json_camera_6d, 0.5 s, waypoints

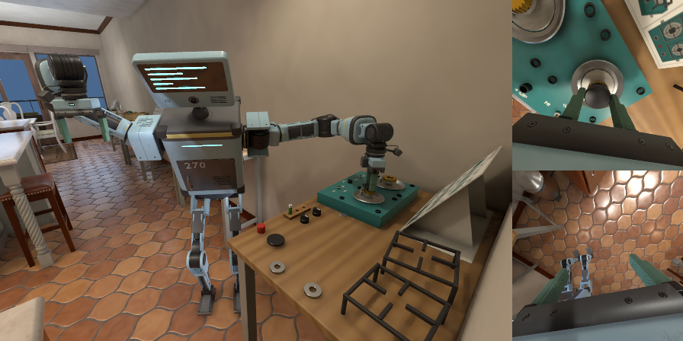R -545 -104 734, 2 94 35, -100 4 -5, 110. L 450 58 900, 3 94 35, -19 35 -92, 44. Base. Camera 1343, -2 -94 -35
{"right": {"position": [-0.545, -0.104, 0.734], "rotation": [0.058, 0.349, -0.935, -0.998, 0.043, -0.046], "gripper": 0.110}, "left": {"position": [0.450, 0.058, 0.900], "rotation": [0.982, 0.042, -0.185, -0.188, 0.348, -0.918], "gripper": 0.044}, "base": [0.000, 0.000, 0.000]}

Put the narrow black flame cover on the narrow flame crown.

{"right": {"position": [-0.545, -0.104, 0.734], "rotation": [0.058, 0.350, -0.935, -0.998, 0.043, -0.046], "gripper": 0.110}, "left": {"position": [0.449, 0.066, 0.903], "rotation": [0.982, 0.043, -0.184, -0.187, 0.354, -0.916], "gripper": 0.034}, "base": [0.000, 0.000, 0.000]}
